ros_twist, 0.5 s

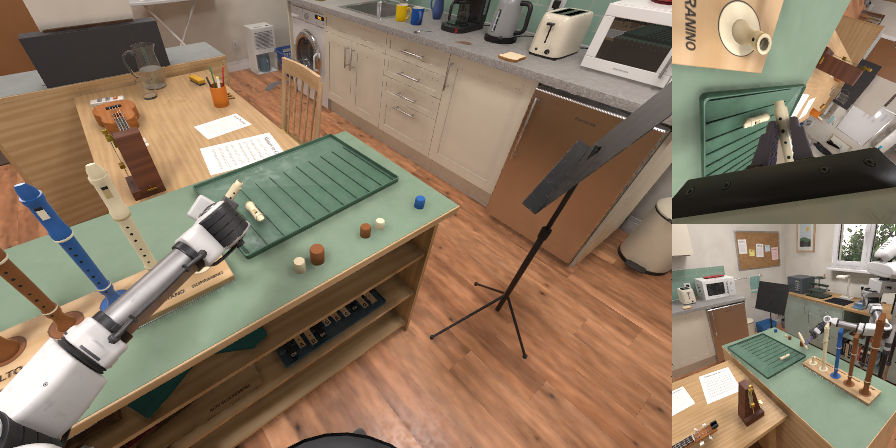R 797 297 144, 72 40 -57, 5 78 62, 18. Base. Camera 252 4 645, 73 3 -69, 5 -100 0

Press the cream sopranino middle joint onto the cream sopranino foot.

twist: {linear: {x: -0.090, y: 0.045, z: 0.009}, angular: {x: -0.64, y: -0.67, z: 0.48}}
gripper: {position: 0.000}
cmd_vel: {linear: {x: 0.000, y: 0.000}, angular: {z: 0.000}}
